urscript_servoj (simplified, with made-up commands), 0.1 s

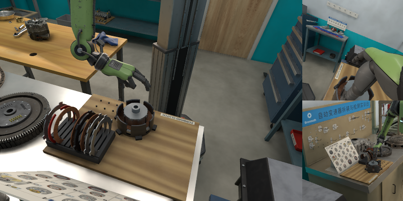R joints -64 61 73 59 44, 109 -430 169, 15 38 -91, 82 46 33, 96, tips 15 -10 123, 24 104 125, 6 105 125, -10 40 66. Torso joints 923. Base. Camera 594 -754 617, -57 49 -66, 60 80 7
servoj([-1.1158, 1.0650, 1.2696, 1.0319, 0.7640])
rq_move(0)
set_thumb([0.015, -0.010, 0.123])
set_index([0.024, 0.104, 0.125])
set_middle([0.006, 0.105, 0.125])
set_ring([-0.010, 0.040, 0.066])
set_torso([0.923])
set_base([0.000, 0.000, 0.0000])

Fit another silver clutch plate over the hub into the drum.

servoj([-1.0978, 1.1314, 1.2149, 1.0206, 0.7942])
rq_move(64)
set_thumb([0.015, 0.006, 0.125])
set_index([0.024, 0.090, 0.126])
set_middle([0.006, 0.094, 0.125])
set_ring([-0.010, 0.040, 0.067])
set_base([0.000, 0.000, 0.0007])
